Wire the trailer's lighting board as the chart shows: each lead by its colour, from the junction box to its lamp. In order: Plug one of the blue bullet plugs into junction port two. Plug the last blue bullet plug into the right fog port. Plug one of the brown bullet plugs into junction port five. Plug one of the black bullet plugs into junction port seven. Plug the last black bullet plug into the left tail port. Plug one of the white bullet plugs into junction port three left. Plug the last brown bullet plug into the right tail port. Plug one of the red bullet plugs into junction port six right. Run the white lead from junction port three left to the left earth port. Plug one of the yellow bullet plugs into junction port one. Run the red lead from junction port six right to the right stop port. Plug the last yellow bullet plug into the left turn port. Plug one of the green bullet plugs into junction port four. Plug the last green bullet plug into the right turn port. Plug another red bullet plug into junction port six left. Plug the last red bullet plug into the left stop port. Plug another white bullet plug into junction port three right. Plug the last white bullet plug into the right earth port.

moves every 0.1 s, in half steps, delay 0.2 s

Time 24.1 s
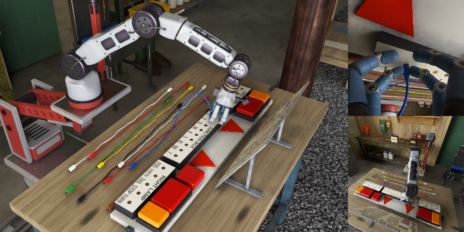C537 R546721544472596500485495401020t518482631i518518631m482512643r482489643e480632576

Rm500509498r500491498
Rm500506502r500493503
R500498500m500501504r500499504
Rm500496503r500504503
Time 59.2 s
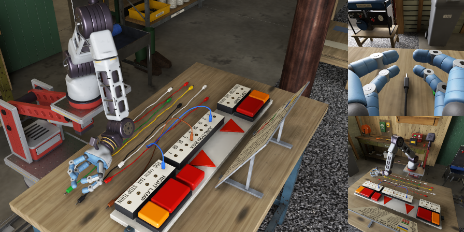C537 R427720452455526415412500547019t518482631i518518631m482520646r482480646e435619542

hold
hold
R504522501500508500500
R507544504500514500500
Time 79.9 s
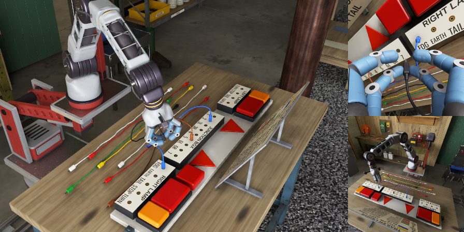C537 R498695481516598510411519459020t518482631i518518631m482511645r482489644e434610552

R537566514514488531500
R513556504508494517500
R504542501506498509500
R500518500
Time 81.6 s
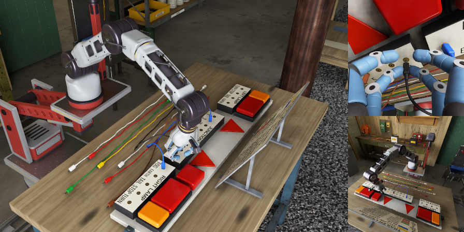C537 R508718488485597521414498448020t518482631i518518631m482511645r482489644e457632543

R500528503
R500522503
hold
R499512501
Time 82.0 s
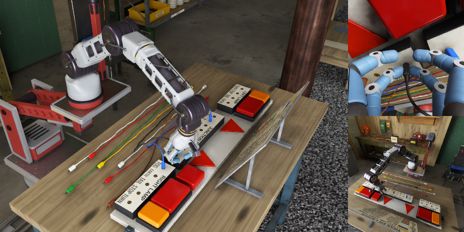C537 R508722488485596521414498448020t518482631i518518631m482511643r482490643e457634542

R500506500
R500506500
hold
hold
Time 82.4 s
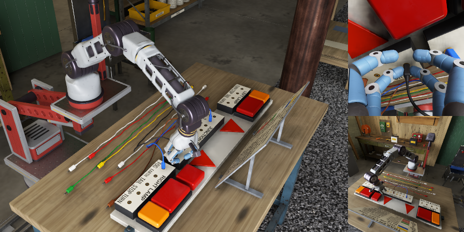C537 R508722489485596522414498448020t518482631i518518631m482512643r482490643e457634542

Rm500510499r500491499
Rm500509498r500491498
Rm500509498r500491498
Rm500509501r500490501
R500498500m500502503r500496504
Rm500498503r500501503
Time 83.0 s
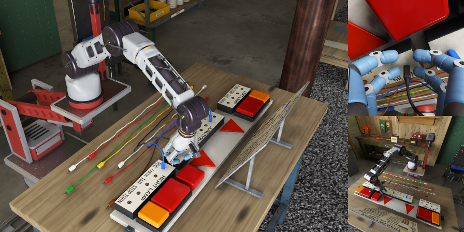C537 R508723489485596521414498448020t518482631i518518631m482520641r482482641e457634542

Rm500496503r500503503
Rr500502502
Rr500501502
Rm500499502r500501503
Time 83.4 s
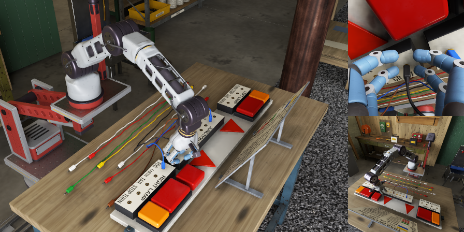C537 R508722489485597521414498448020t518482631i518518631m482521645r482480645e457634542

Rm500499501r500501503
Rr500501503
R499500499r500500502
R499486499499500499500m500500499r500499501
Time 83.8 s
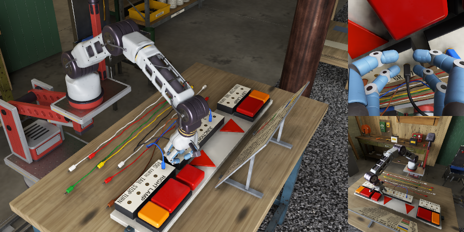C537 R508722489485597521414498448019t518482631i518518631m482520647r482481647e457633542

R503464497494498494500r500497499
R506438497494490486500r500498498
R506424500500480477500r500500498
R507420510506466469500
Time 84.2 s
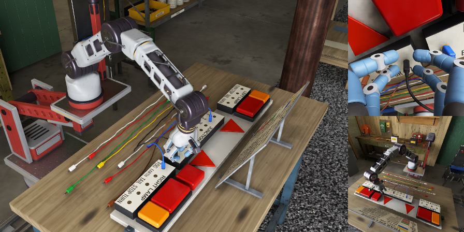C537 R508717488488597519415500448019t518482631i518518631m482519646r482480648e456631543

R510422524509456463500
R508436545512450463500
R504452564514448466500
R504472578517446466500
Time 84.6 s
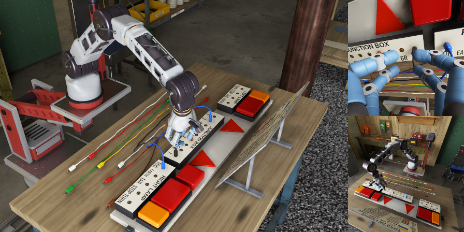C537 R510701491504597522433519428019t518482631i518518631m482519646r482480646e450622547

R501484583517448466500
R501494586517448463500
R501498589517450463500
R498504589517452461500
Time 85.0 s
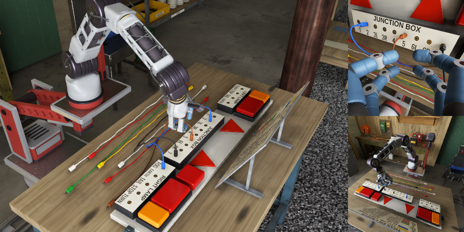C537 R511696508516592537470540413020t518482631i518518631m482519646r482480646e444614554

R497506590517454458500
R494510590514456455500
R494512593514458452500
R492514595513460451500
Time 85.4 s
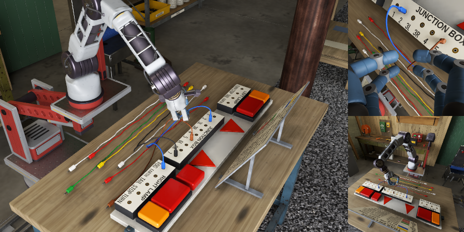C537 R511696527525580554513552416020t518482631i518518631m482519646r482480646e440608559

R491516596513462448500
R490518598512466446500
R488522599512472443500
R488528605509476441500
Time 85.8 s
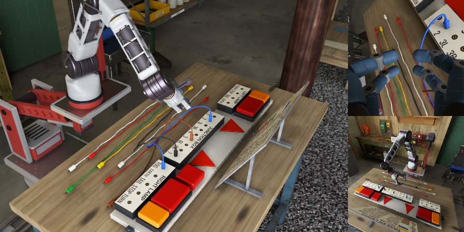C537 R509699547534564569553547429020t518482631i518518631m482519646r482480646e437605562

R488534607506478438500
R487544612503484438500
R487554606503488441500
R488564582500496452500
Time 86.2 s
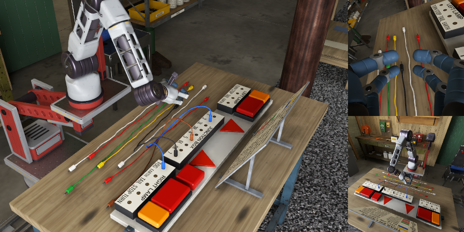C537 R507704569545543578579523443020t518482631i518518631m482519646r482480646e438604564

R493568552500500466500
R494556525503502483500
R497540508504500496500
R500520500
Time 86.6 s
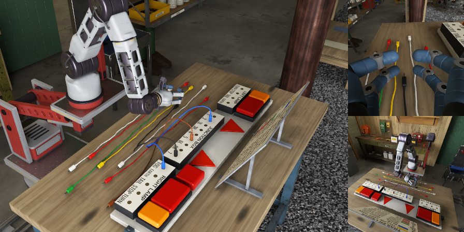C537 R505716584554527580583499445020t518482631i518518631m482519646r482480646e446611560

R501508499500500503500
R500500500
hold
R500504500
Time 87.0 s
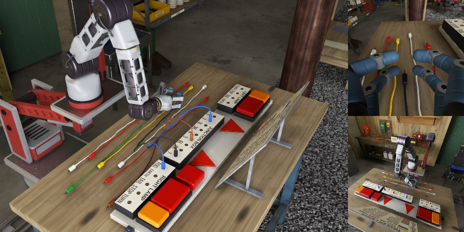C537 R505720584554526580583500444020t518482631i518518631m482519646r482480646e449615556

R499522504
R499540510
R499546510
R499540504
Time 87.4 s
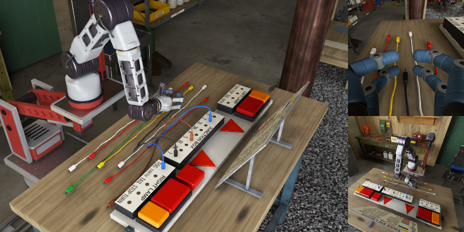C537 R505723585554526580583500444020t518482631i518518631m482519646r482480646e450616555

R500530500
R500520500
R500510500
hold
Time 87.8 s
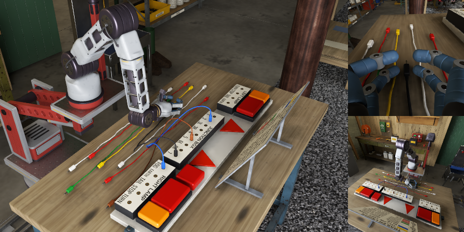C537 R505730586554526580583500444020t518482631i518518631m482519646r482480646e454622551

hold
Rm500490500r500510500
Rm500480492r500520492
Rm500480492r500520492
Rm500481490r500519490
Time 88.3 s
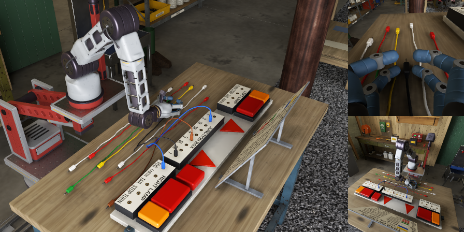C537 R505731586554526580583500444020t518482631i518518631m482515646r482484647e455623551

Rm500481490
hold
Rr500519491
hold
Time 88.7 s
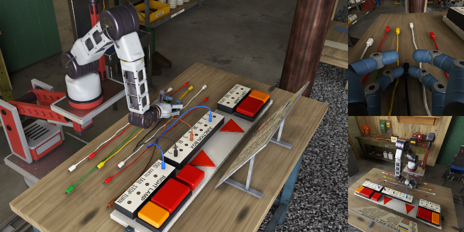C537 R505731586554526580583500444020t518482631i518518631m482511644r482488645e455623551

Rm500482491
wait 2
R500480500501498501500
R503458500503496506500
R507432499506488520500
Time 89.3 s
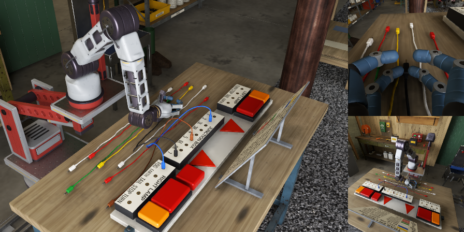C537 R505731586554526580583500444020t518482631i518518631m482511644r482488645e455623551

R517418497508480534500
R533406499503474545500
R551408500495472552500
R568418503487472555500
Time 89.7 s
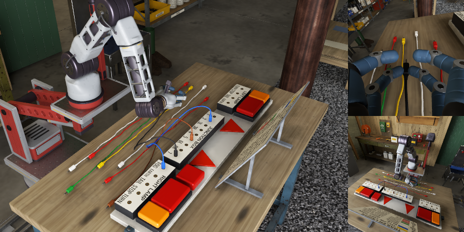C537 R507717585540531586587516453020t518482631i518518631m482511644r482488645e451615558

R581436505480476554500
R589450508473484552500
R592462508467492552500
R592472508463500551500
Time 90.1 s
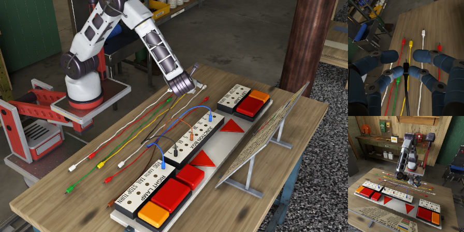C537 R520702586509551586583544465020t518482631i518518631m482511644r482488645e453609571

R590476506460506548500
R588480506456514544500
R588486506453520538500
R583490505453526532500
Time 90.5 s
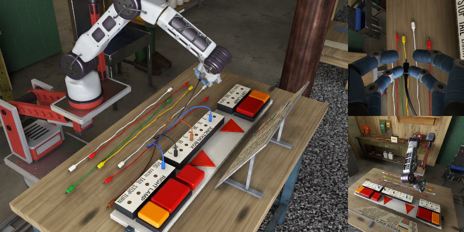C537 R538696587487571569564559451020t518482631i518518631m482511644r482488645e464615578

R582492503453530529500
R578494502453536524500
R576498500453540518500
R572502499455542514500
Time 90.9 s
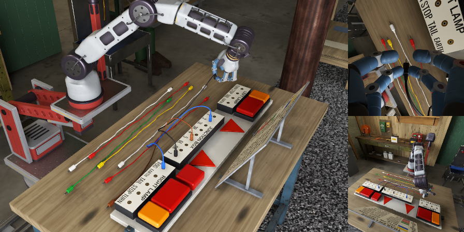C537 R554695588479587545540550423020t518482631i518518631m482511644r482488645e476624584

R569510499455544511500
R561522496458546511500
R552534496460546508500
R534550497470538510500
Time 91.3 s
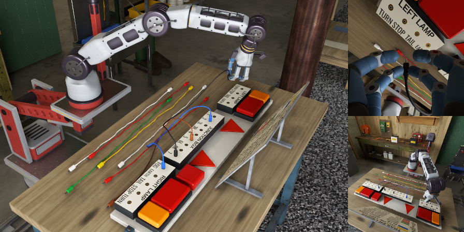C537 R569696587481596521509524403020t518482631i518518631m482511644r482488645e487636590

R518554499480526508500
R507550499491512508500
R503536500
R500520500500500503500
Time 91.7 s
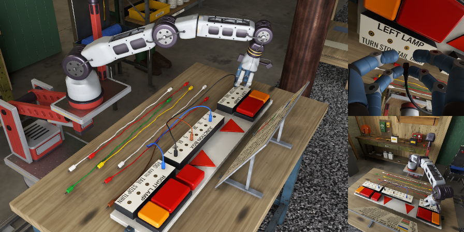C537 R575706586478597508485505401020t518482631i518518631m482511644r482488645e495650594

hold
hold
hold
R500502500
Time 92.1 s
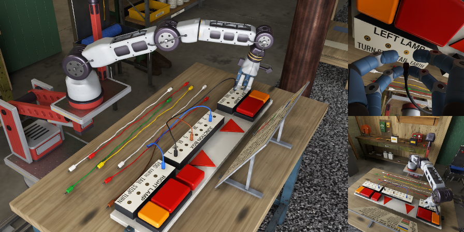C537 R575709586476597508484504401020t518482631i518518631m482511644r482488645e497654594

R500514500499500504500
R499528501499500507500
R500536503499500507500
R499528501
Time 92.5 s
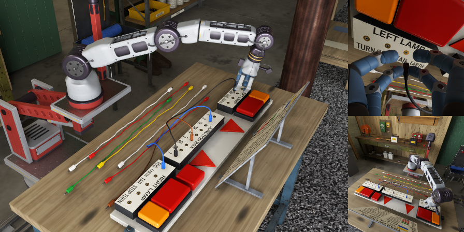C537 R575711586475596507484503401020t518482631i518518631m482511644r482488645e497655594

R500526500
R500524500
R500526500
R499530501
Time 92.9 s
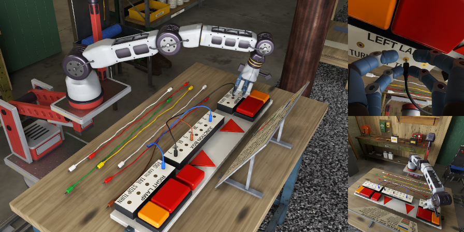C537 R575717586472596507484503401020t518482631i518518631m482511644r482488645e499659594

R497530500
R497530500
R499522499
R500522500
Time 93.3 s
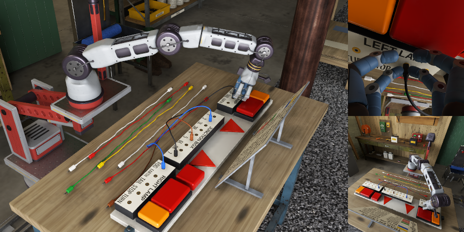C537 R575721586472596507484503401020t518482631i518518631m482510643r482488644e499659594

R500516500
R500510500
R500508500
hold
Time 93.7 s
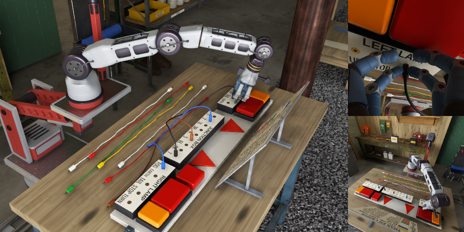C537 R575721586472596507484503401020t518482631i518518631m482510642r482488644e499659594

hold
Rm500510499r500492500
Rm500509498r500490499
Rm500509498r500490498
Rm500507500r500494500
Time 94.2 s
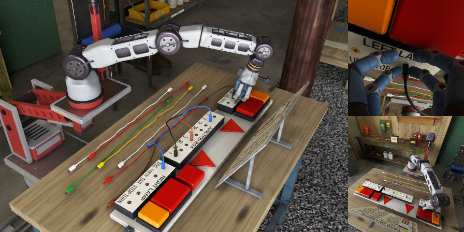C537 R575721586472596507484503401020t518482631i518518631m482512641r482485644e499659594

Rm500502502r500501501
Rm500499502r500504502
Rr500505501
Rm500498501
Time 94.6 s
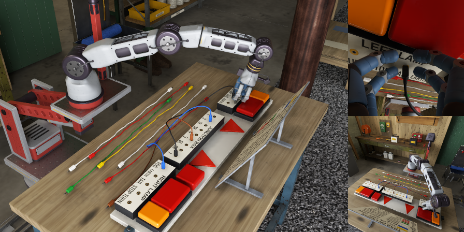C537 R575722586472596507484503401019t518482631i518517630m482520642r482479644e498658594

hold
Rm500499500
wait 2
R506486500
R508474500
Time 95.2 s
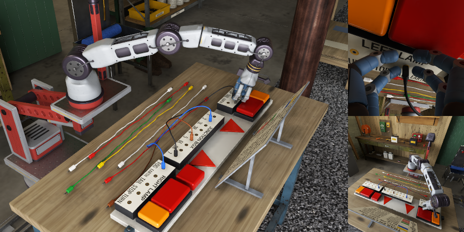C537 R575722586472596507484503401019t518482631i518518630m482518643r482483644e498658594

R503472500m500499501r500500501
R497480500m500499503r500501502
Rm500499503
R499498499r500501501
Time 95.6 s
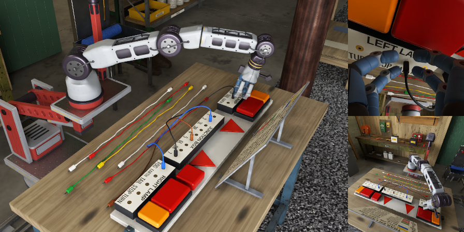C537 R575718586472596507484503401019t518482631i518518631m482517643r482483645e499660594

Rm500499501
hold
Rm500491501r500510499
Rm500481491r500519491
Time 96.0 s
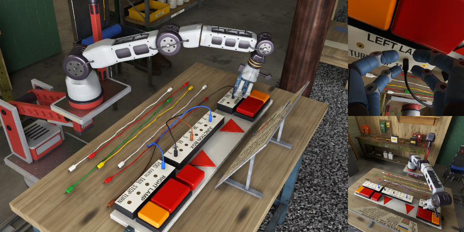C537 R575717586472596507484503401019t518482631i518518631m482517646r482484646e499659594

Rm500481491r500519491
Rm500484491r500519490
Rm500482490r500518490
hold
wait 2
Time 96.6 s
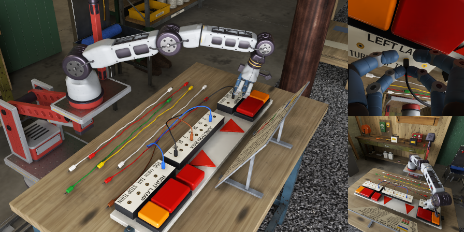C537 R575717586472596507484503401020t518482631i518518631m482508644r482491644e499659594

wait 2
R500504500
R499508501
R497518500
R497526500
R497528500
hold
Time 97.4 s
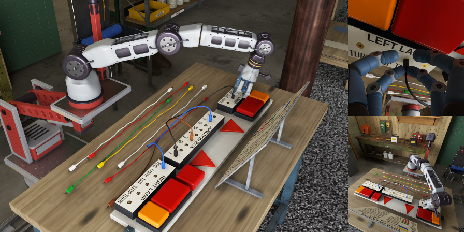C537 R575717586473596507484503401020t518482631i518518631m482508643r482491644e499658594

R500514500
R500500500
R500498500
hold
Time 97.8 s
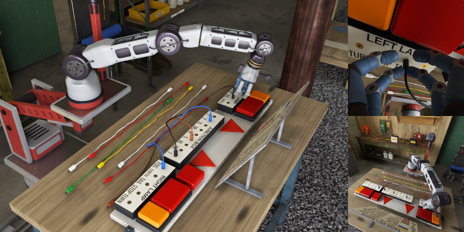C537 R575717586472596507484503401020t518482631i518518631m482508643r482490643e499659594

hold
Rm500503500r500499498
Rm500510499r500491498
Rm500509498
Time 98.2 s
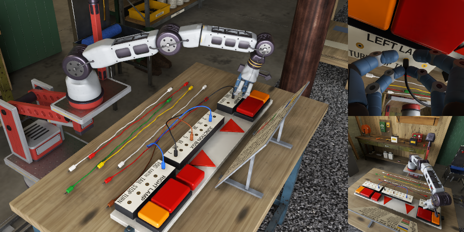C537 R575717586472596507484503401020t518482631i518518631m482508643r482491644e499659594

Rm500513501r500488500
Rm500508503r500493503
Rm500504504r500498504
Rm500500503
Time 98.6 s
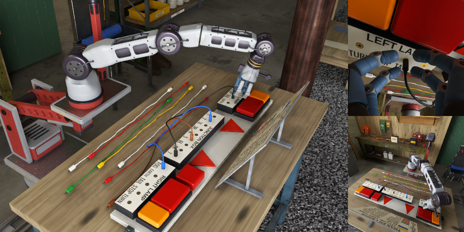C537 R575717586472596507484503401020t518482631i518518631m482517642r482482642e499658594

Rr500502502
Rm500498501
hold
hold
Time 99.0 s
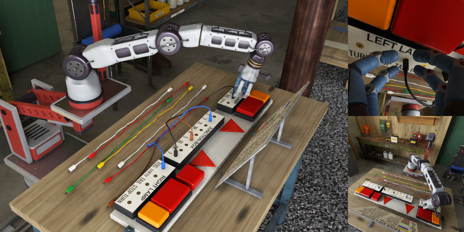C537 R575717586472596507484503401019t518482631i518518631m482520647r482480646e499659594

hold
R504478499500500497500
R504454496500500492500
R497424486507504482500
R483412472516510473500
R464424455521518470500
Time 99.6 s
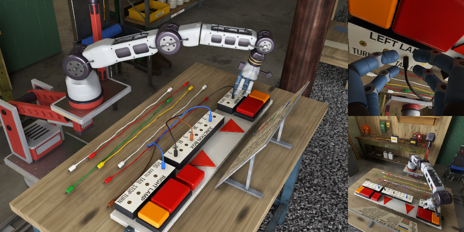C537 R576713586475596507484503401019t518482631i518518631m482519647r482480646e498657594

R447450446523524472500
R434466439521528473500
R420474433519534470500
R411484427519542468500
